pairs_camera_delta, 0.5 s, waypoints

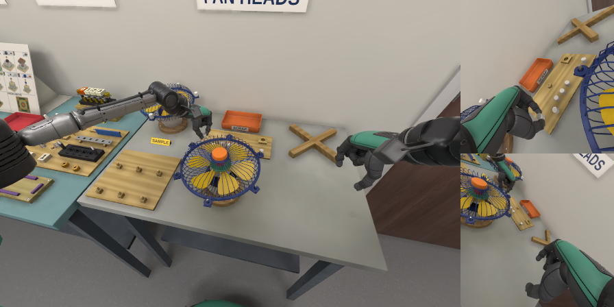R 263 43 426, 1 70 71, -21 -70 69, 32, tips 15 14 124, 15 79 125, 6 44 74, -10 40 66, -21 39 60. L -94 -71 689, 2 69 72, -62 58 -54, 2, tips 15 -35 124, 17 -59 126, 6 -44 64, -10 -41 57, -21 -41 52. Base. Head 13 42. Camera 511, -2 -70 -72

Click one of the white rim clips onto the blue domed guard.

R: position x=+0 y=+0 z=+0 grip=+1 thumb thumb_x=+0 thumb_y=+0 thumb_z=+0 index index_x=+0 index_y=+0 index_z=+0 middle middle_x=+0 middle_y=+0 middle_z=-1 ring ring_x=+0 ring_y=+0 ring_z=+0 little little_x=+0 little_y=+0 little_z=+0 | L: position x=-15 y=+0 z=-119 rotation rx=-0.3 ry=+2.0 rz=+2.0 grip=-2 thumb thumb_x=+2 thumb_y=-17 thumb_z=-6 index index_x=+2 index_y=+16 index_z=-6 middle middle_x=+0 middle_y=-1 middle_z=-2 ring ring_x=-1 ring_y=-2 ring_z=-2 little little_x=+0 little_y=-1 little_z=-2 | base forward=+0 left=+0 turn_left=+0.0
